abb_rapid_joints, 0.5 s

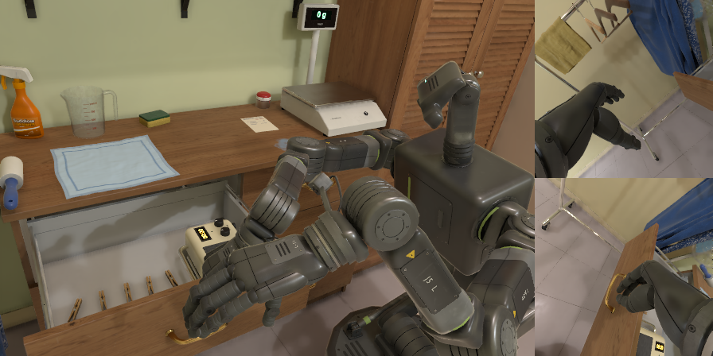R joints 112 -7 -84 48 64 -86 50, 678 58 201, -14 -14 -98, 99 1 -15, 0, tips 15 38 124, 21 53 126, 4 52 125, -13 52 122, -28 54 109. L joints 103 26 -30 67 41 -84 10, 751 270 407, 33 -4 -94, -94 9 -34, 92, tips 15 7 124, 21 -100 125, 4 -101 125, -12 -101 122, -28 -100 104. Torso joints 112. Camera 884 604 814, -38 -78 -49, -92 39 9
T_ROB_R: MoveAbsJ [112.5,-6.5,-84.3,48.1,64.0,-85.9,50.3], vmax, fine, tool0;
T_ROB_R: g_MoveTo 0.0;
T_ROB_R: Set_thumb [14.9,38.3,124.2];
T_ROB_R: Set_index [21.3,53.3,125.5];
T_ROB_R: Set_middle [4.0,51.6,125.4];
T_ROB_R: Set_ring [-12.6,51.6,121.9];
T_ROB_R: Set_little [-27.7,53.7,109.3];
T_ROB_L: MoveAbsJ [103.3,26.3,-30.0,66.7,40.5,-84.2,10.1], vmax, fine, tool0;
T_ROB_L: g_MoveTo 92.4;
T_ROB_L: Set_thumb [15.3,7.0,124.3];
T_ROB_L: Set_index [21.0,-100.1,125.2];
T_ROB_L: Set_middle [4.1,-100.8,125.2];
T_ROB_L: Set_ring [-12.5,-101.4,121.6];
T_ROB_L: Set_little [-28.1,-100.0,104.1];
Set_torso [112.2];

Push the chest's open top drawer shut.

T_ROB_R: MoveAbsJ [108.4,0.3,-88.5,60.1,56.6,-87.9,61.4], vmax, fine, tool0;
T_ROB_R: Set_thumb [16.9,60.2,115.5];
T_ROB_R: Set_index [19.4,39.6,120.9];
T_ROB_R: Set_middle [4.0,44.5,122.4];
T_ROB_R: Set_ring [-12.6,51.8,121.8];
T_ROB_R: Set_little [-27.6,53.1,109.3];
T_ROB_L: MoveAbsJ [103.3,26.3,-30.0,66.8,40.5,-84.2,10.2], vmax, fine, tool0;
T_ROB_L: g_MoveTo 92.2;
T_ROB_L: Set_thumb [15.3,6.9,123.9];
T_ROB_L: Set_middle [4.0,-99.9,125.2];
T_ROB_L: Set_ring [-12.5,-101.9,121.6];
